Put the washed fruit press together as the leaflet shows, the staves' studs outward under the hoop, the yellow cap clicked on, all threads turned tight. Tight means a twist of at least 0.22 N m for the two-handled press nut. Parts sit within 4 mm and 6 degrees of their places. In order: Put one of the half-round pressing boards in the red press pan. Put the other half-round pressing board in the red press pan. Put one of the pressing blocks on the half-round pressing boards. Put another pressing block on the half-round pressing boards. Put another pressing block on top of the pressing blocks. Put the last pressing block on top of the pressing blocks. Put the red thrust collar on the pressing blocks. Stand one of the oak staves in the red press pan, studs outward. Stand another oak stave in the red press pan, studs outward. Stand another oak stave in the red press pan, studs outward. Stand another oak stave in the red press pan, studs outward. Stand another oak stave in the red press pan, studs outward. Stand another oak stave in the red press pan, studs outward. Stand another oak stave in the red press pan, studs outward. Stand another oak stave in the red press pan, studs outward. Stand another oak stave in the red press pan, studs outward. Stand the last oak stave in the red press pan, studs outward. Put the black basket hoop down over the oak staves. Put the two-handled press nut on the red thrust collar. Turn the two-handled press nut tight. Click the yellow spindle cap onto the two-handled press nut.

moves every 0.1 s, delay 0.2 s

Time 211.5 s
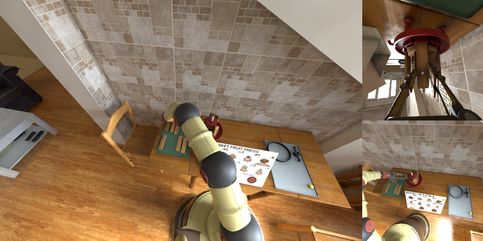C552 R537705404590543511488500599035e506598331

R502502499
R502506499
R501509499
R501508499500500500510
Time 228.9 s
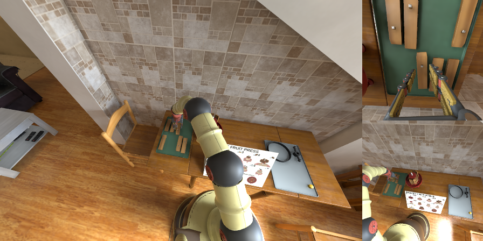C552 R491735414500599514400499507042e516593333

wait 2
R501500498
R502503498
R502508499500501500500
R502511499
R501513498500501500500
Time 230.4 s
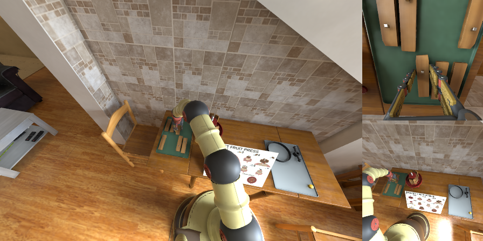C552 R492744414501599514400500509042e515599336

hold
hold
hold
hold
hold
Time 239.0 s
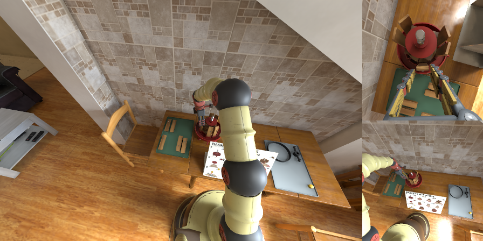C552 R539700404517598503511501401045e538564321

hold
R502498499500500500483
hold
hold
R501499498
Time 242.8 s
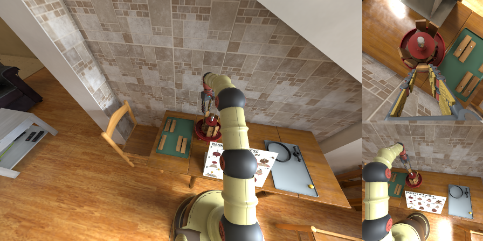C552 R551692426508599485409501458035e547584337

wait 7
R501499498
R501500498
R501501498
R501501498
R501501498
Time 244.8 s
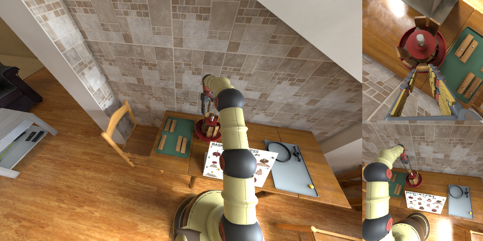C552 R551696426508599485409501458035e547586338

R501502498
R501506498
R501508498
R501507499500500500510
R501504499500500500507
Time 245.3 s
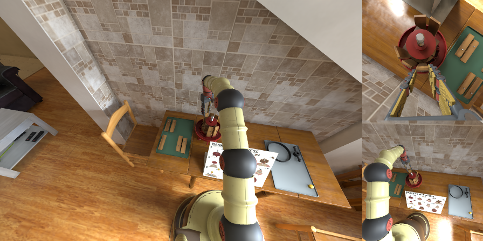C552 R551698426508599485409501458035e547587339

hold
hold
hold
hold
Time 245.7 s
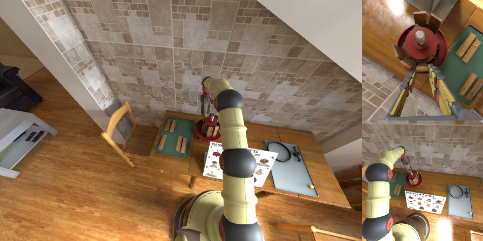C552 R551700426508599485409501458038e547588339

hold
hold
hold
hold
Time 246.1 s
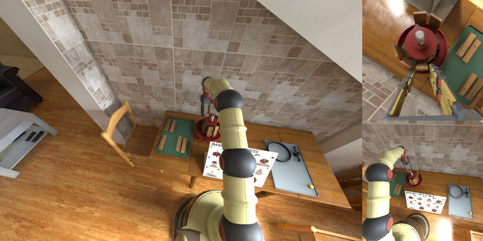C552 R551700426508599485409501458042e547588339

hold
R501494499
R500488500
R498481501500499501500
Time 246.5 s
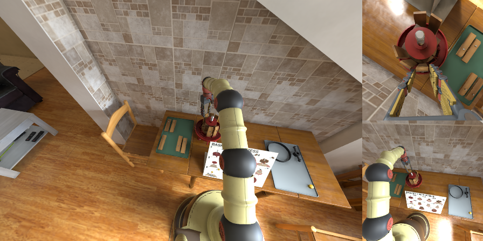C552 R551700426508599485409501458042e547588339

R496478501499496501500
R490480499499490503500
R482487496498482505500
R471495491498473507500
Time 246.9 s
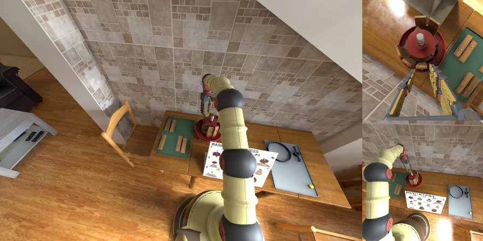C552 R550694427508599485410500456042e546586338

R460502488498467509500
R453509483498464510500
R450514481498463510500
R450517480499463509500
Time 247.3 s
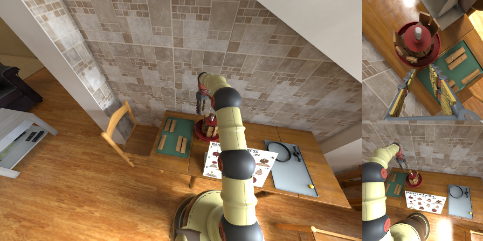C552 R537692424504599484434491426042e541583337

R450521478499463509500
R451524478499464509500
R452526478499464509500
R453528478499464509500
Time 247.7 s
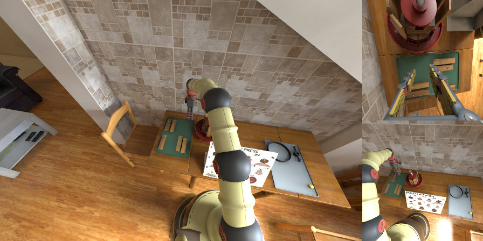C552 R515700416501598483485483403042e531583335

R453528478499464510500
R454529478499464510500
R455529478499464510500
R455529478499464511500
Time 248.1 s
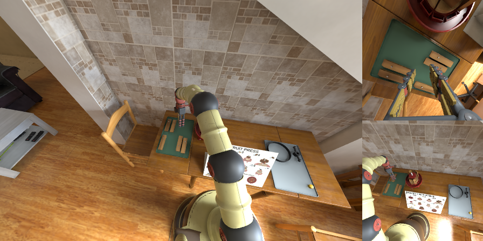C552 R494713407498598480541483410042e521588334

R455529477499464511500
R456526478499466511500
R460522480499469510500
R471515485499477507500
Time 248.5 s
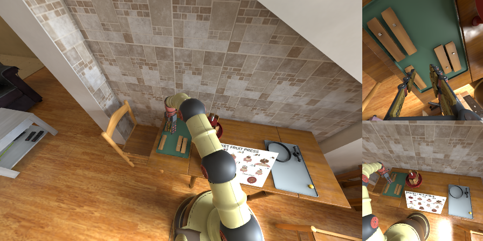C552 R474726397496597476584490446042e510597334

R482508490499486505500
R492502495500494503500
hold
R501497498500500501500
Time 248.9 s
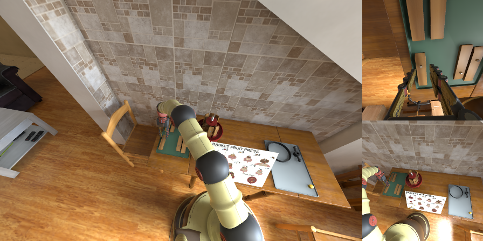C552 R461734391496596473598499479042e502604334

R501498499
Re497504505
hold
hold
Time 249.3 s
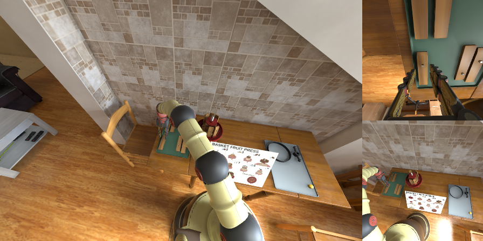C552 R460735391495596473598500481042e502604334

hold
hold
hold
R501500498
R502502498
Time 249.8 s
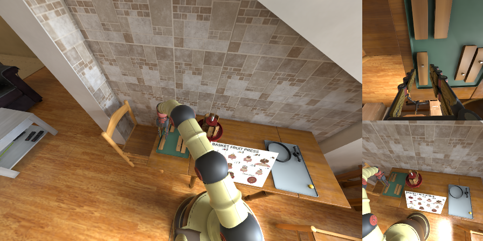C552 R460735391495596473598500481042e502604334

R502507497
R502511497
R502513497500501500500
R502512498
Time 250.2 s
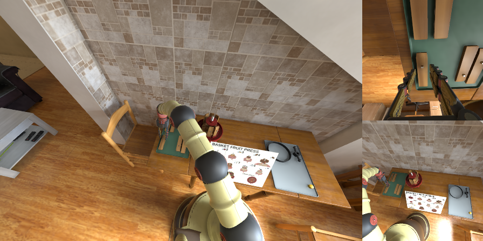C552 R460738390495596473598500481042e502605334

R501509499
R501505499
hold
hold
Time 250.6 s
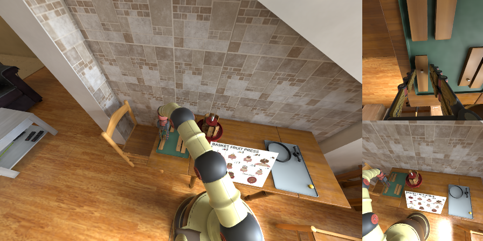C552 R461743390495596472598500480042e501609335

hold
R501498499501500500486
hold
hold
hold
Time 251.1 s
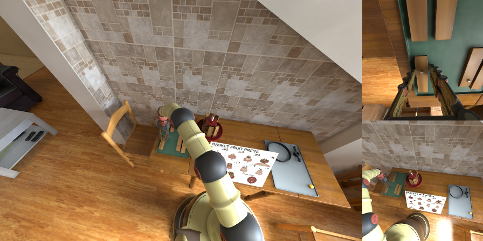C552 R461743390495596473598500480042e501609335

hold
hold
hold
hold
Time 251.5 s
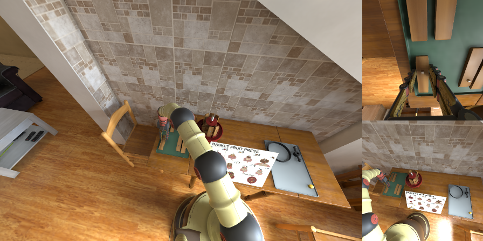C552 R461743390495596473598500480036e501609335

hold
R500498499500500500490
hold
hold
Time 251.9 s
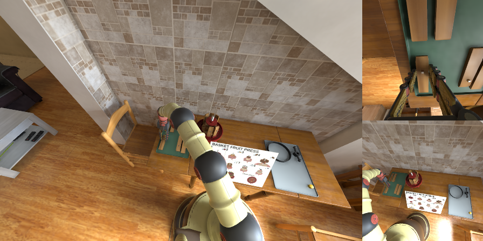C552 R461743390495596473598500480035e501609335

hold
hold
hold
hold
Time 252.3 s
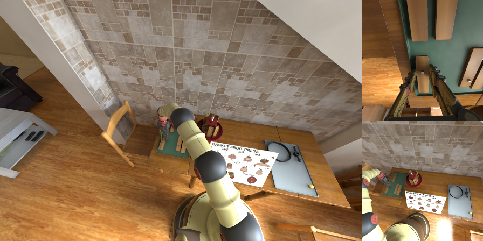C552 R461743390495596473598500480035e501609335

R502492498500500499500
R503486499500500497500
R507477500502502490500
R514472500503505482500
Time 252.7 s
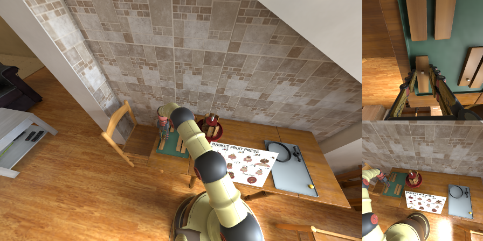C552 R461742390496596473598499480035e501609335

R525467502507509474500
R536464505510513468500
R543459507514516467500
R548458508518518468500
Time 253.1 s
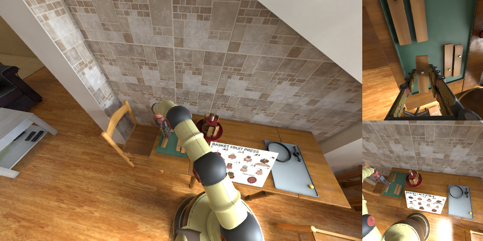C552 R469730391521596480591473469035e498603331

R549458509522518470500
R550461510525517471500
R551465511527516472500
R552470510530515473500
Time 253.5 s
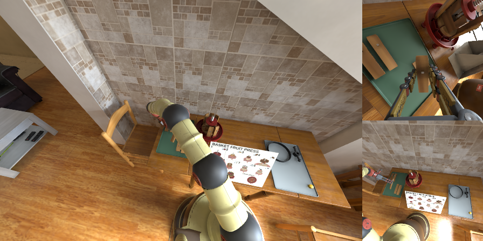C552 R489713395557582494561453436035e495595327

R554476510532514473500
R556482509533513474500
R557488508531511477500
R556493506527509481500
